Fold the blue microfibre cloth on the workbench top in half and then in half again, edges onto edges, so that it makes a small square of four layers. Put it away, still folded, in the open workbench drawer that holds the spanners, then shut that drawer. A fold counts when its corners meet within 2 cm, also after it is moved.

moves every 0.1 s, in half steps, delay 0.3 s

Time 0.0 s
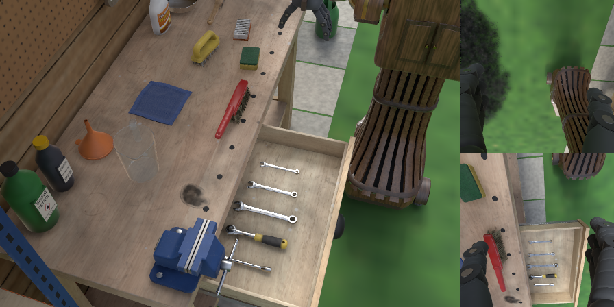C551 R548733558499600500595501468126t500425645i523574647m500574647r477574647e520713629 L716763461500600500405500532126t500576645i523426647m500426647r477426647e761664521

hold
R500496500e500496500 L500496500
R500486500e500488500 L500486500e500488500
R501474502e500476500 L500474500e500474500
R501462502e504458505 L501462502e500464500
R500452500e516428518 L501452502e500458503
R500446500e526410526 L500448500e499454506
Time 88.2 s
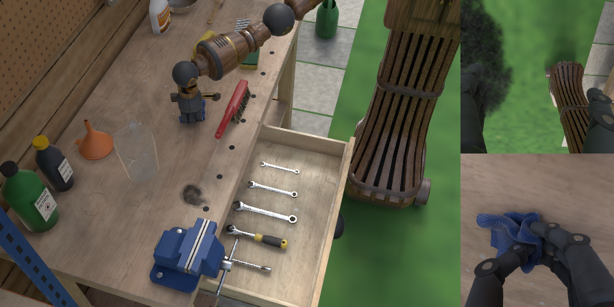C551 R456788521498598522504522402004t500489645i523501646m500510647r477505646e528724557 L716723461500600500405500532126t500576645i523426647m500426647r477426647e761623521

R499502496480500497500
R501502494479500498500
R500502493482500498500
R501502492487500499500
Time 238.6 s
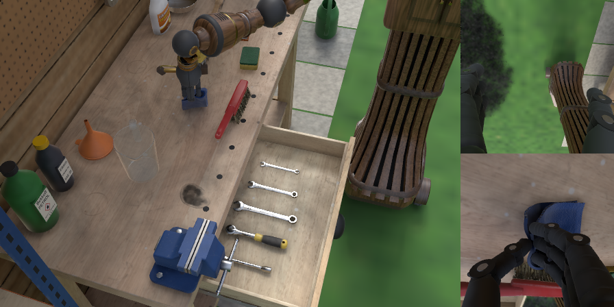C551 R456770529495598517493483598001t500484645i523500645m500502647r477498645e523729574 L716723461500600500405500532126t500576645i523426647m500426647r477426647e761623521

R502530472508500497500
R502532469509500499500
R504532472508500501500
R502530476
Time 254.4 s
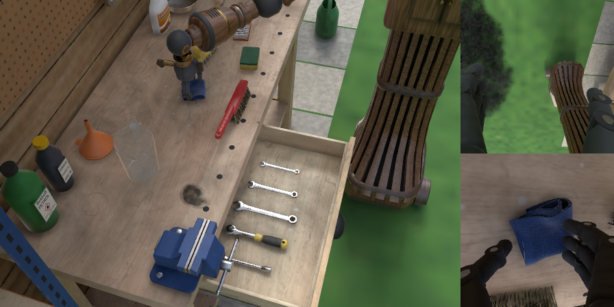C551 R454783551503597523513477596065t500457645i523541647m500541647r477541647e521730589 L716723461500600500405500532126t500576645i523426647m500426647r477426647e761623521

R501516502
R500510500
hold
hold
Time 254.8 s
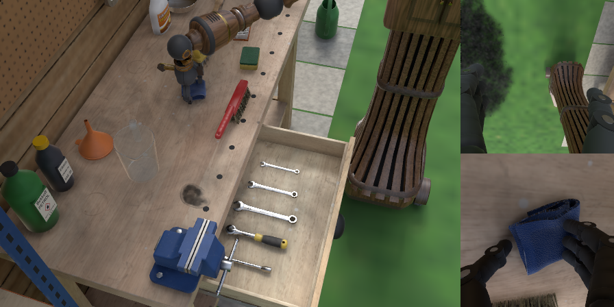C551 R454787551503597523513477596065t500457645i523541647m500541647r477541647e522731588 L716723461500600500405500532126t500576645i523426647m500426647r477426647e761623521

hold
R500500503
R499500506
R499498506
R500498507
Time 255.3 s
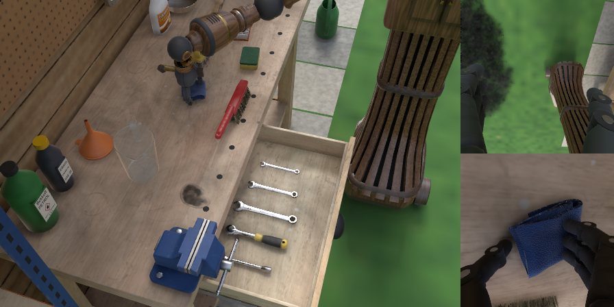C551 R453789551503597523513477596066t500457645i523541647m500541647r477541647e522732587 L716723461500600500405500532126t500576645i523426647m500426647r477426647e761623521

R499498508
R497500510
R499500508
R500500507
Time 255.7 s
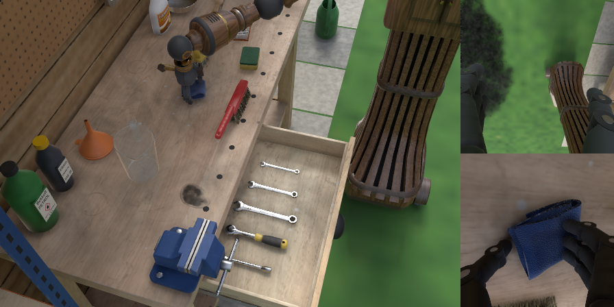C551 R453788552503597523513477597066t500457645i523541647m500541647r477541647e522732589 L716723461500600500405500532126t500576645i523426647m500426647r477426647e761623521

hold
hold
hold
R500500503
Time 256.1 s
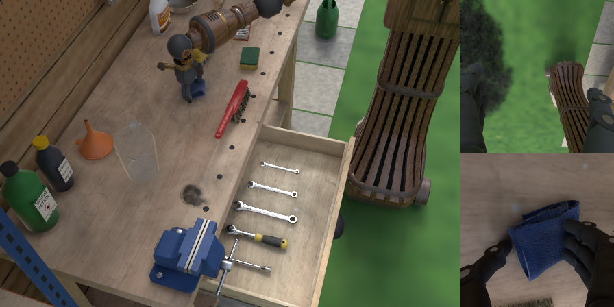C551 R453788554503597523513477596066t500457645i523541647m500541647r477541647e522731590 L716723461500600500405500532126t500576645i523426647m500426647r477426647e761623521

hold
R499498506
R499498508
R498500511
R498500511
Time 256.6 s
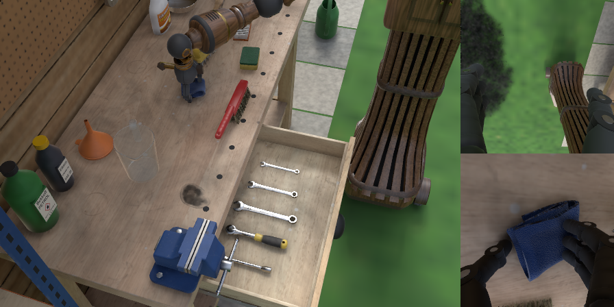C551 R453789555503597523513477597066t500457645i523541647m500541647r477541647e521731591 L716723461500600500405500532126t500576645i523426647m500426647r477426647e761623521

R497498510
R497498507
hold
R501500502
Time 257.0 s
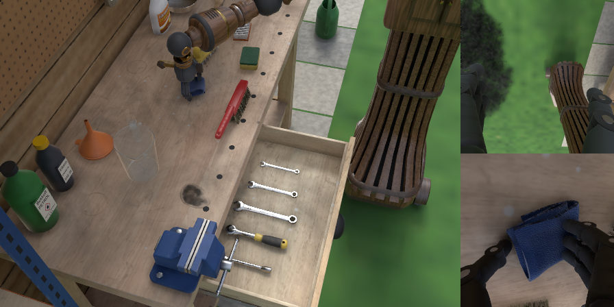C551 R453788557503597523513477596066t500457645i523541647m500541647r477541647e521731592 L716723461500600500405500532126t500576645i523426647m500426647r477426647e761623521

hold
hold
R500496500
R500494500
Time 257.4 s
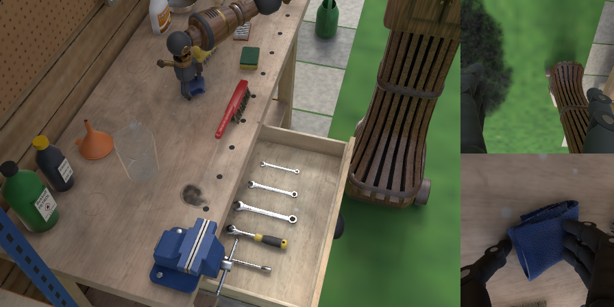C551 R452788557503597523513477597066t500457645i523541647m500541647r477541647e521730593 L716723461500600500405500532126t500576645i523426647m500426647r477426647e761623521

R500490500
R501486502
R501482502
R500482500
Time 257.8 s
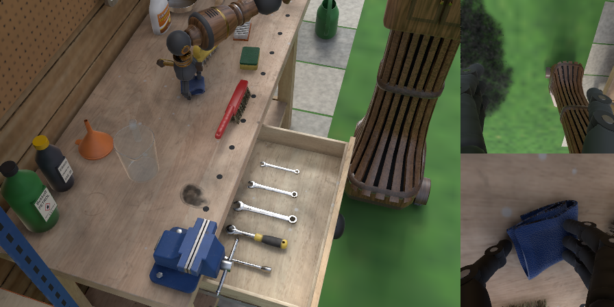C551 R452788557503597523513477597066t500457645i523541647m500541647r477541647e521730593 L716723461500600500405500532126t500576645i523426647m500426647r477426647e761623521

R498488501
hold
R500498500
hold
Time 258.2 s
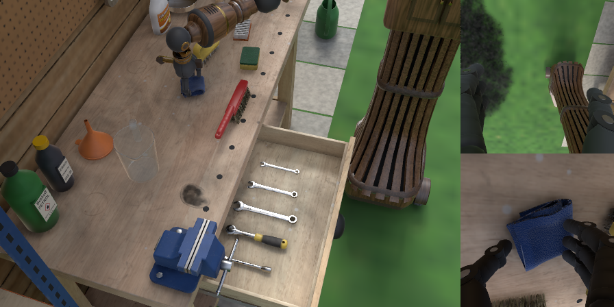C551 R452784557503597523513477597066t500457645i523541647m500541647r477541647e520729594 L716723461500600500405500532126t500576645i523426647m500426647r477426647e761623521

Rt500496500i500504500m500504500r500504500
R501498504498500501500t500487500i500513500m500513500r500513500
R499496508496498501500t500481500i500519500m500519500r500519500
R495496511493498500500
R496496508491498501500
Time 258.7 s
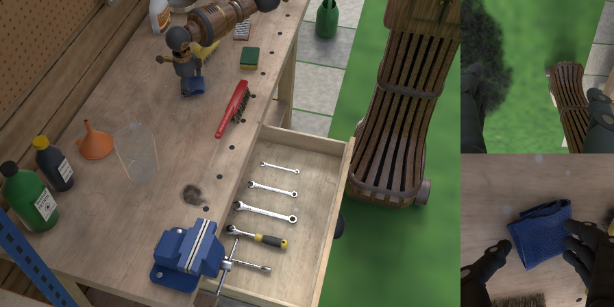C551 R452784557503597522513477597069t500456645i523543647m500542647r477543647e520729594 L716723461500600500405500532126t500576645i523426647m500426647r477426647e761623521

R497496510491498501500
R497496510493498500500
R497494510493498500500
R497494510491498501500
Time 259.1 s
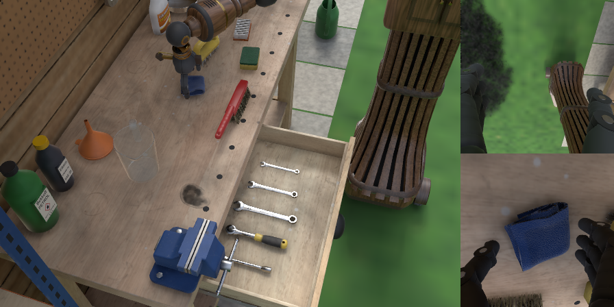C551 R452783559502598517511482598102t500440645i523560647m500559647r477560647e519727599 L716723461500600500405500532126t500576645i523426647m500426647r477426647e761623521

R497496510491498501500
R497496510492498499500
R497496510492498499500
R497496507493498500500
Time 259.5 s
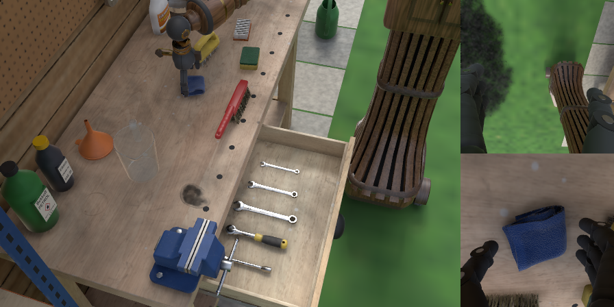C551 R451782561500599512510488599104t500439645i523560647m500560647r477560647e518723606 L716723461500600500405500532126t500576645i523426647m500426647r477426647e761623521

R498496504496500501500
hold
hold
hold
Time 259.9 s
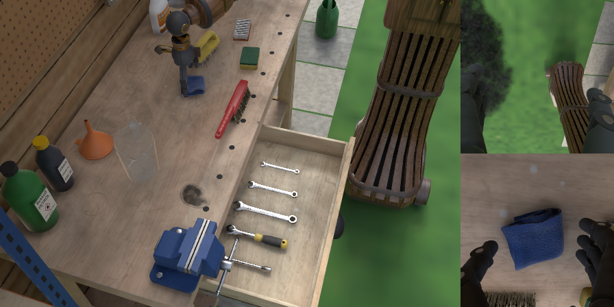C551 R450782562501600507508493599104t500438645i523560647m500560647r477560647e518719611 L716723461500600500405500532126t500576645i523426647m500426647r477426647e761623521

R503504500500496500500
R504510499500492500500
R504512499500490500500
R504516499498490501500
R504518499
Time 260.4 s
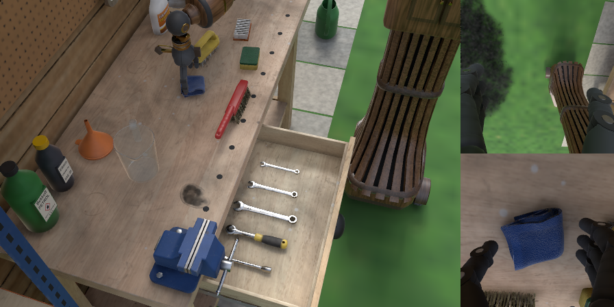C551 R451782562500600506506494600104t500438645i523560647m500560647r477560647e518718612 L716723461500600500405500532126t500576645i523426647m500426647r477426647e761623521

R503520500500496500500
R503522500
R502522499
R500512500
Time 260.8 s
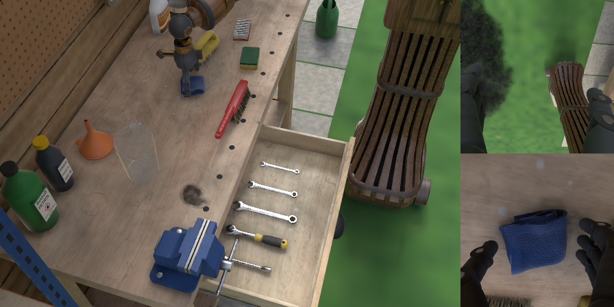C551 R451786562500600506501494600104t500438645i523560647m500560647r477560647e518719612 L716723461500600500405500532126t500576645i523426647m500426647r477426647e761623521

hold
hold
hold
Rt500506500i500496500m500496500r500495500
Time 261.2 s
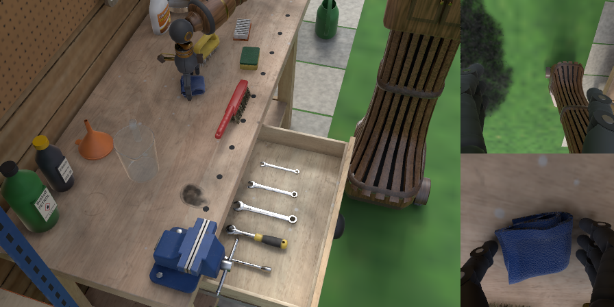C551 R452790562500600506500494600104t500438645i523560647m500560647r477560647e519722611 L716723461500600500405500532126t500576645i523426647m500426647r477426647e761623521

hold
Rt500505500m500496500r500495500
Ri500496500m500496500r500496500
hold
Rt500502500
Rt500501500i500499500r500498500
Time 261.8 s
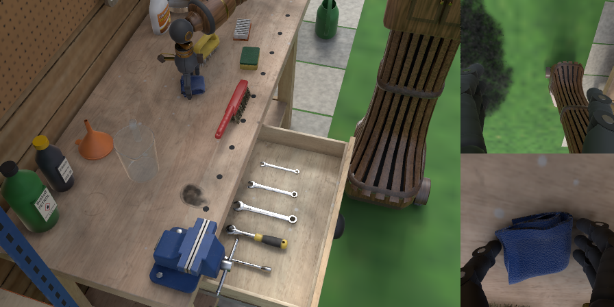C551 R452790562500600506500494600094t500443645i523555647m500555647r477554647e519722611 L716723461500600500405500532126t500576645i523426647m500426647r477426647e761623521

Ri500499500r500499500
Rt500501500m500499500r500498500
Rt500504500i500497500m500497500r500497500
hold
R500500500497500500500t500504500i500497500m500497500r500497500
hold
R498498501497500500500t500501500
Rm500499500
Rr500499500
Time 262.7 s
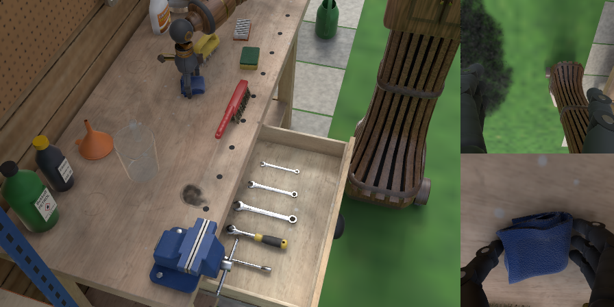C551 R452790562500600505500495600086t500447645i523552647m500551647r477550646e519722611 L716723461500600500405500532126t500576645i523426647m500426647r477426647e761623521

Ri500499500m500499500
hold
Rm500499500r500499500
Ri500499500
Rm500499500
hold
Rt500497500i500503500m500503500r500503500
Rt500495500i500506500m500506500r500507500
Rt500494500i500507500m500507500r500508500
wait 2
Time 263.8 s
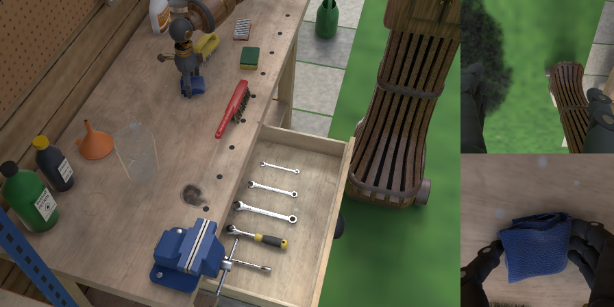C551 R451789562500600504500496600084t500448645i523550647m500550647r477549646e519722612 L716723461500600500405500532126t500576645i523426647m500426647r477426647e761623521

hold
hold
hold
hold
hold
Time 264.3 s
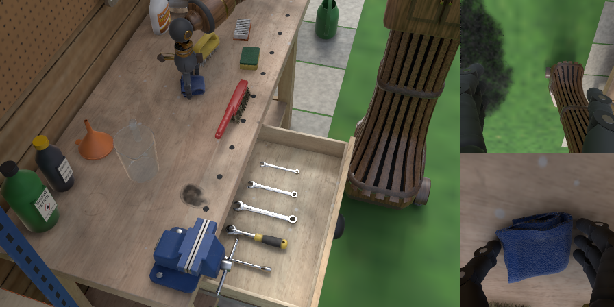C551 R451789562500600504500496600096t500442645i523557647m500556647r477556647e519722612 L716723461500600500405500532126t500576645i523426647m500426647r477426647e761623521

R502500499
R502500496
R501500494
hold
R500500497
R500500497
hold
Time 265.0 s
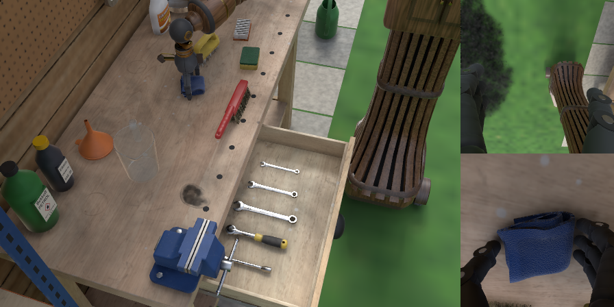C551 R452790561500600504500496600097t500442645i523557647m500556647r477556647e519722611 L716723461500600500405500532126t500576645i523426647m500426647r477426647e761623521

hold
hold
hold
R500500500503500500500
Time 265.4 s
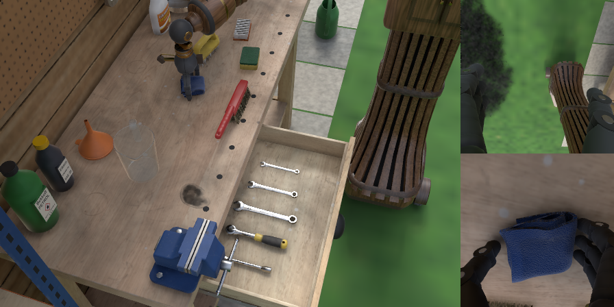C551 R452790561500600504500496600097t500442645i523557647m500556647r477556647e519723611 L716723461500600500405500532126t500576645i523426647m500426647r477426647e761623521

R499500498
R499500498503500500500
R499500498504500499500
R499502498
R500502497503500500500
R499500498504500502500
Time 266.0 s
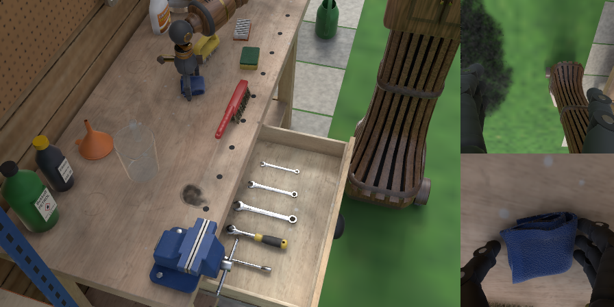C551 R451790560500600506500494600097t500442645i523557647m500556647r477556647e519724609 L716723461500600500405500532126t500576645i523426647m500426647r477426647e761623521

hold
hold
hold
hold
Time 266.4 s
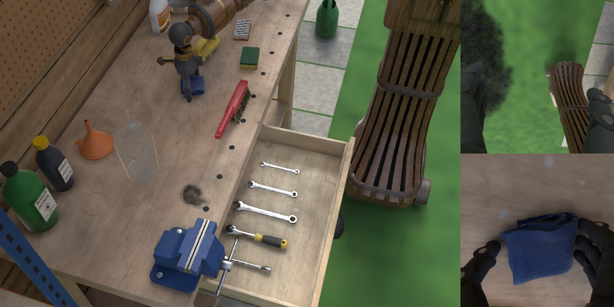C551 R451790560500600508500492600097t500442645i523557647m500556647r477556647e520726607 L716723461500600500405500532126t500576645i523426647m500426647r477426647e761623521

R501500502t500505500i500496500m500496500r500496500
R500500503r500495500
R501502504499500498500i500496500m500495500
R501502504t500502500i500501500m500499500r500499500
R499502506498500501500t500504500i500499500m500499500r500499500
R497502507498500501500t500505500m500499500r500499500
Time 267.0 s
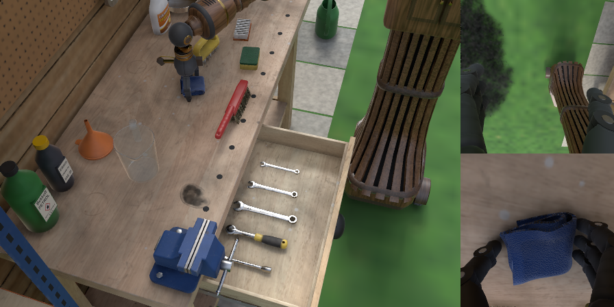C551 R451790560500600509500491600092t500444645i523554647m500554647r477554646e520726607 L716723461500600500405500532126t500576645i523426647m500426647r477426647e761623521

R500502507i500498500r500498500
R501502504t500504500i500498500m500498500r500498500
R500502503500500500500t500504500i500498500r500498500
R500504503i500498500m500498500r500498500
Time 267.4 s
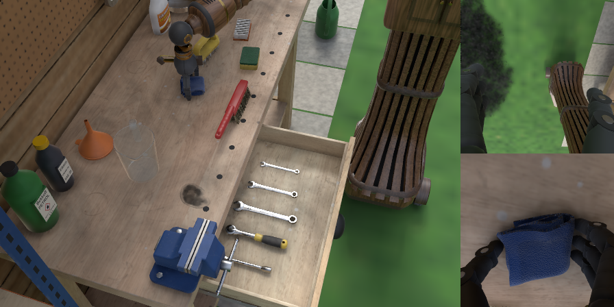C551 R451790561500600507500493600088t500446645i523553647m500552647r477552646e519725609 L716723461500600500405500532126t500576645i523426647m500426647r477426647e761623521

Rt500504500i500498500m500498500r500498500
hold
Rt500502500
hold
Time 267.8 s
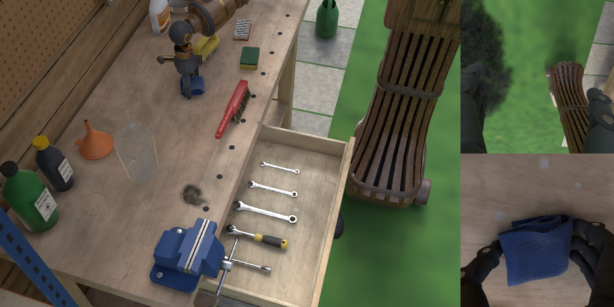C551 R451791562500600506500494600085t500448645i523552647m500551647r477550646e519724609 L716723461500600500405500532126t500576645i523426647m500426647r477426647e761623521

hold
Rt500501500
Rt500497500i500503500m500503500r500503500
Rt500494500i500506500m500507500r500507500
Rt500492500i500507500m500508500r500508500
Rt500492500
R500502500500500500500t500493500
Rt500494500m500501500
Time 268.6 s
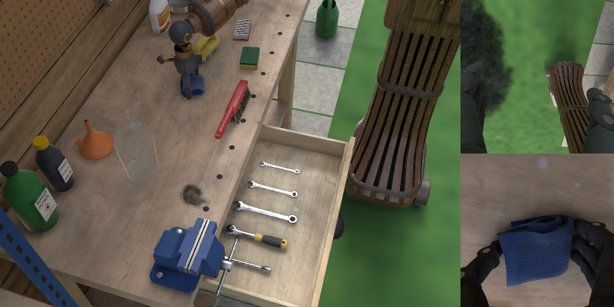C551 R451791562500600506500494600089t500447645i523554647m500553647r477553647e519724609 L716723461500600500405500532126t500576645i523426647m500426647r477426647e761623521

hold
Rt500496500
hold
Rt500498500
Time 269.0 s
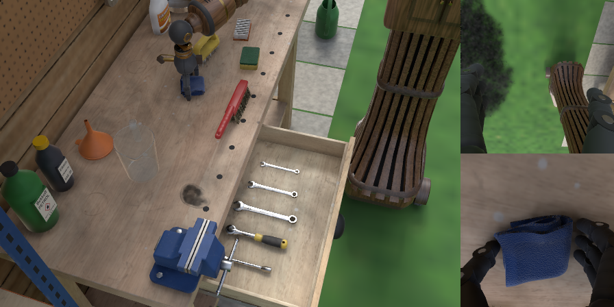C551 R451791562500600506500494600099t500441645i523557647m500557647r477557646e519724610 L716723461500600500405500532126t500576645i523426647m500426647r477426647e761623521

R502502499t500499500
R502502496
R501502494t500501500
R501500494
R500498497
R500492497
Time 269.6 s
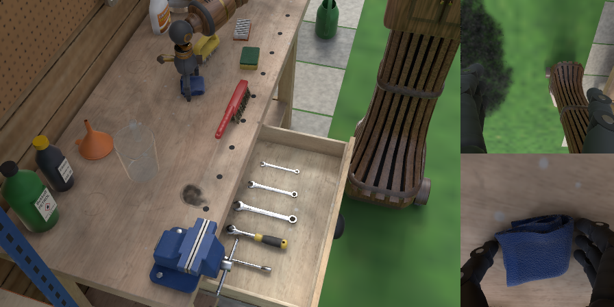C551 R451791561500600505500495600101t500439645i523557647m500557647r477557646e519724610 L716723461500600500405500532126t500576645i523426647m500426647r477426647e761623521

R502484499t500501500
R502476499
R500470500
R498474501t500501500
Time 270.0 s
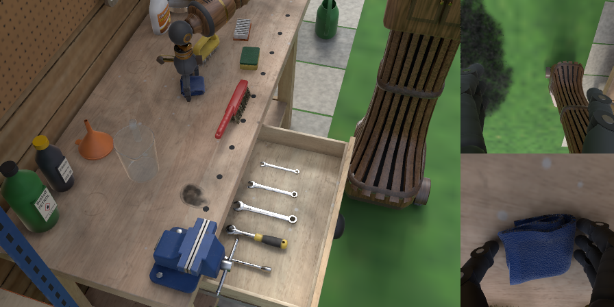C551 R451790561500600506500494600100t500440645i523557647m500557647r477557646e519724609 L716723461500600500405500532126t500576645i523426647m500426647r477426647e761623521

hold
R501496502
hold
hold
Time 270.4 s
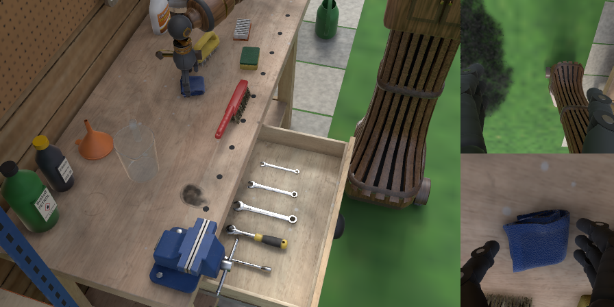C551 R451784561500600506500494600099t500440645i523557647m500557647r477557646e518721610 L716723461500600500405500532126t500576645i523426647m500426647r477426647e761623521

R504498495503500500500t500509500i500492500m500492500r500491500
R506496488504498499500t500512500i500489500m500488500r500488500
R508496487507498500500i500489500m500488500r500488500
R508496487507498500500t500508500i500488500m500488500r500488500
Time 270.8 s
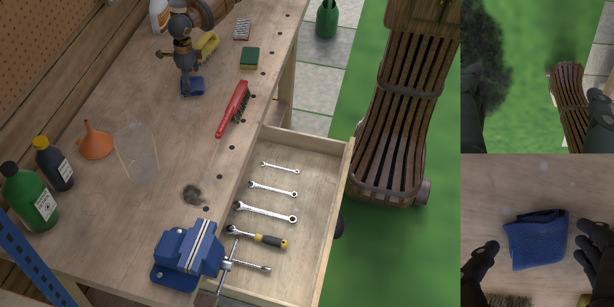C551 R451784561500600506500494600099t500441645i523557647m500557647r477557646e518720611 L716723461500600500405500532126t500576645i523426647m500426647r477426647e761623521

R509496489507496500500t500505500i500488500m500488500r500488500
R509496489507496500500t500505500i500488500m500488500r500488500
R509494489507498500500t500507500i500488500m500488500r500488500
R509494489507498500500t500509500i500488500m500489500r500489500
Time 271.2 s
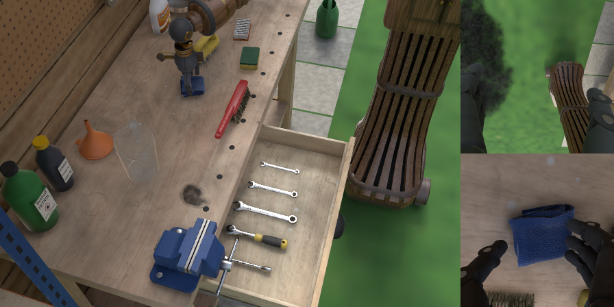C551 R452784558500599511499489599076t500451645i523545647m500545647r477544646e519724607 L716723461500600500405500532126t500576645i523426647m500426647r477426647e761623521

R508496487506496501500t500511500i500495500m500495500r500495500
R506496488506496501500t500512500i500495500m500495500r500496500
R507496490507498500500t500512500
R509494489507498500500t500506499i500494499m500494499r500495499
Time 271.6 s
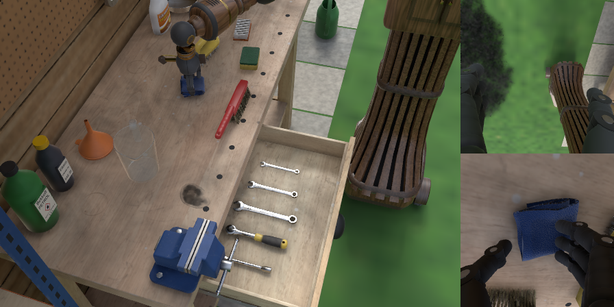C551 R454782556499599517496483599053t500459645i523530647m500530647r477529647e519727603 L716723461500600500405500532126t500576645i523426647m500426647r477426647e761623521

R509494489508498501500t500502500i500499500m500499500r500499500
R508494487506498501500t500506499i500497499m500497499r500497500
R504496492503498500500t500515496i500493498m500494498r500493498
Rt500503500i500499500m500499500r500499500
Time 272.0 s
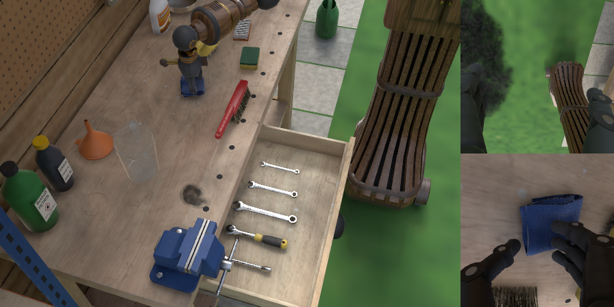C551 R456782553499598521494479598038t500469645i523525647m500525646r477526646e520729599 L716723461500600500405500532126t500576645i523426647m500426647r477426647e761623521

Rt500499501i500503501m500503501r500503501
Rr500505501
Rt500496501
Rr500501500
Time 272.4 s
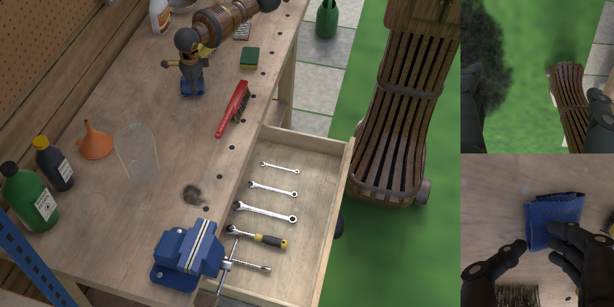C551 R457781552498597524494476597026t500478643i523521645m500522645r477522645e521730596 L716723461500600500405500532126t500576645i523426647m500426647r477426647e761623521

R500506500
R501514502503500500500
R501522502504500499500
R498526501504500499500
R500526500
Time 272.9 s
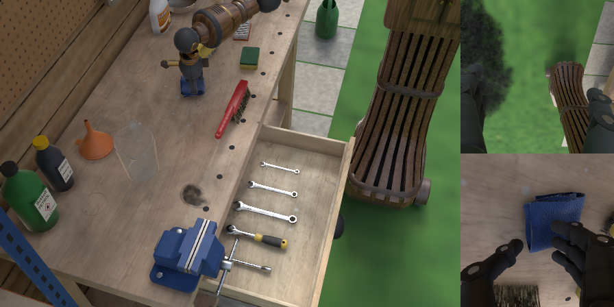C551 R457781552498597524494476597036t500472645i523526647m500526647r477526646e521730596 L716723461500600500405500532126t500576645i523426647m500426647r477426647e761623521

R500520500501500502500
R500518500
R500518500
R500514500
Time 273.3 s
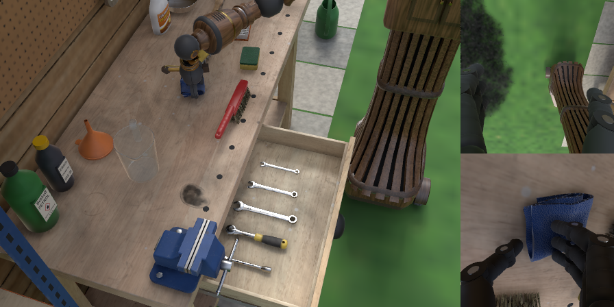C551 R457787552499596526494474596036t500472645i523526647m500526647r477526646e522733593 L716723461500600500405500532126t500576645i523426647m500426647r477426647e761623521

hold
hold
hold
R500506503t500503501i500494500m500495500r500495500
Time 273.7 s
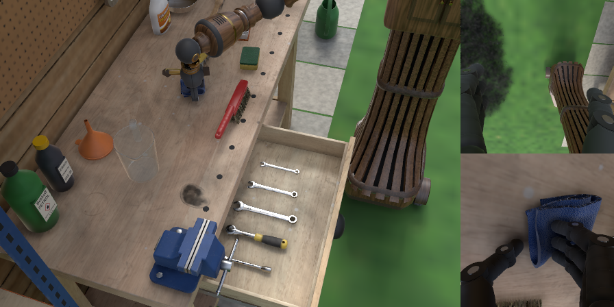C551 R457789552498596526494474596036t500473644i523527647m500526647r477526646e523734592 L716723461500600500405500532126t500576645i523426647m500426647r477426647e761623521

R500502503
Rt500504501m500494500
Rt500505500i500494500m500494500r500495500
Rt500505500i500494500m500494500r500495500
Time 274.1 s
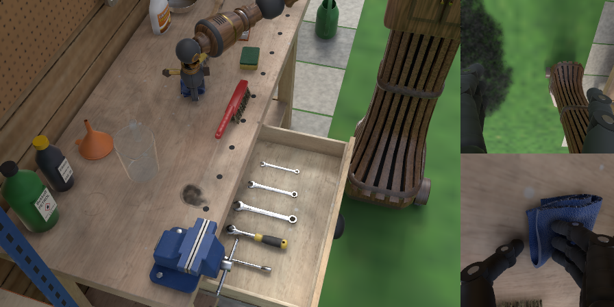C551 R457789552498597526494474596035t500473644i523526647m500526647r477526647e523734592 L716723461500600500405500532126t500576645i523426647m500426647r477426647e761623521

Rt500505500i500494500m500494500r500495500
Rt500505500i500493499m500494499r500495500
Rt500505500i500493499m500494499r500495500
Rt500505500i500493500m500494500r500494500
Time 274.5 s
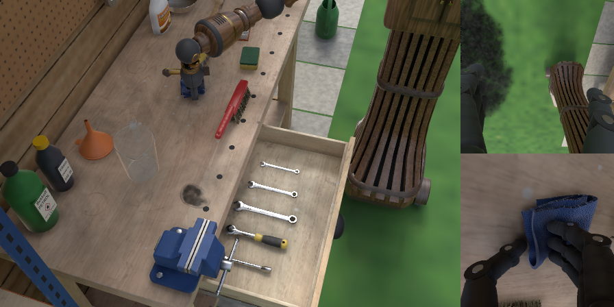C551 R457789552498596527494473596025t500478645i523521647m500520647r477521647e523734592 L716723461500600500405500532126t500576645i523426647m500426647r477426647e761623521

Rt500505500i500494500r500494500
Rt500505500i500494500m500494500r500494500
Rt500505500i500493499m500493499r500494499
Rt500506500i500493499m500493499r500493499
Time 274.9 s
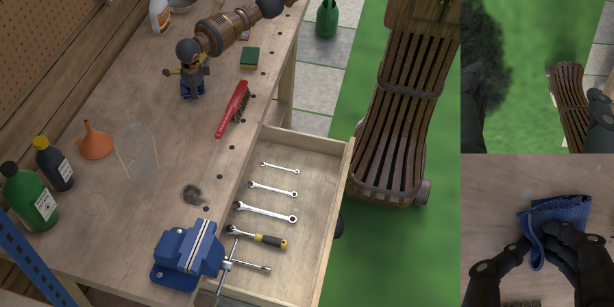C551 R457789552498596527494473596016t500483645i523516647m500516647r477517647e523734592 L716723461500600500405500532126t500576645i523426647m500426647r477426647e761623521

Rt500506499i500493499m500497499r500493499
R499506498t500507499i500493499
Rt500502499i500493499r500494500
Ri500498499r500494499
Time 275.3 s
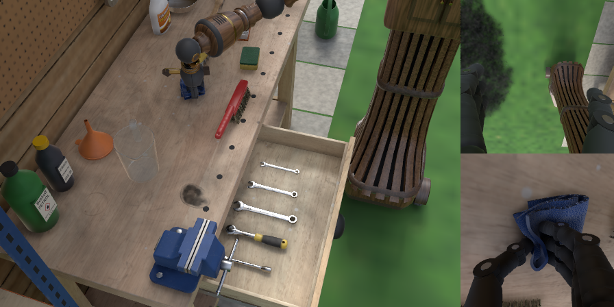C551 R457789552498596527494473596009t500486646i523511647m500513648r477512647e523734592 L716723461500600500405500532126t500576645i523426647m500426647r477426647e761623521

Rr500493499
Rr500492499
hold
Rt500505498i500496499r500497498
Rt500508497i500502500m500496499r500502500
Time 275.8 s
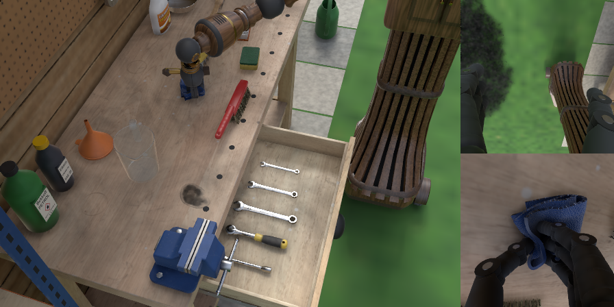C551 R457789552498596527494473596008t500487646i523509648m500513647r477508648e523734592 L716723461500600500405500532126t500576645i523426647m500426647r477426647e761623521

Rr500502500
Rr500502500
Ri500502500
Rr500502500
hold
